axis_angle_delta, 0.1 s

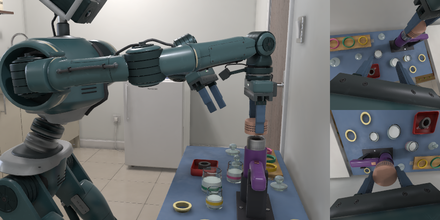R 612 -117 213, 1 0 -100, -17 98 0, 56. L 504 16 236, 49 -19 -85, -35 -94 0, 63. Base. Camera 544 -1045 435, -18 96 -20, 98 18 0

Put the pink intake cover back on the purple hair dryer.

right position: 0.2 0.4 -1.0; rotation: 0.56 0.80 0.22 0.5; gripper: 4.7
left position: -3.2 3.5 0.6; rotation: 0.18 0.33 0.93 3.4
base: 0.0 0.0 0.0
